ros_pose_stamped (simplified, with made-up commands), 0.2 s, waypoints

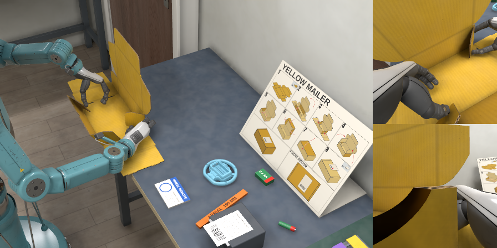R 550 -109 13, 36 76 -55, 88 -8 46, 36, tips 31 25 122, 21 75 125, 4 76 126. L 457 69 40, -17 -31 -94, -98 0 17, 51, tips 16 -14 124, 21 -80 126, 4 -80 125. Base. Camera 41 -1358 1214, 37 65 -66, 87 -49 0
right_pose: {position: {x: 0.5505, y: -0.1087, z: 0.0129}, orientation: {x: -0.577, y: -0.664, z: -0.458, w: 0.129}}
right_gripper: {position: 0.0355}
right_thumb: {thumb_x: 0.0306, thumb_y: 0.0246, thumb_z: 0.1225}
right_index: {index_x: 0.0208, index_y: 0.0747, index_z: 0.1251}
right_middle: {middle_x: 0.0038, middle_y: 0.0756, middle_z: 0.1256}
left_pose: {position: {x: 0.4572, y: 0.0686, z: 0.0399}, orientation: {x: 0.704, y: -0.687, z: 0.049, w: 0.171}}
left_gripper: {position: 0.0514}
left_thumb: {thumb_x: 0.0160, thumb_y: -0.0139, thumb_z: 0.1245}
left_index: {index_x: 0.0211, index_y: -0.0804, index_z: 0.1258}
left_middle: {middle_x: 0.0039, middle_y: -0.0803, middle_z: 0.1252}
base: {forward: 0.0000, left: 0.0000, turn_left: 0.000}

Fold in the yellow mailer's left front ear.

right_pose: {position: {x: 0.5501, y: -0.1069, z: 0.0031}, orientation: {x: -0.578, y: -0.669, z: -0.452, w: 0.119}}
right_gripper: {position: 0.0437}
right_thumb: {thumb_x: 0.0156, thumb_y: 0.0158, thumb_z: 0.1243}
right_index: {index_x: 0.0210, index_y: 0.0735, index_z: 0.1250}
right_middle: {middle_x: 0.0039, middle_y: 0.0747, middle_z: 0.1247}
left_pose: {position: {x: 0.4589, y: 0.0676, z: 0.0379}, orientation: {x: 0.704, y: -0.687, z: 0.048, w: 0.171}}
left_gripper: {position: 0.0528}
left_thumb: {thumb_x: 0.0150, thumb_y: -0.0121, thumb_z: 0.1245}
left_index: {index_x: 0.0211, index_y: -0.0806, index_z: 0.1258}
left_middle: {middle_x: 0.0038, middle_y: -0.0802, middle_z: 0.1243}
base: {forward: -0.0001, left: -0.0004, turn_left: 0.000}
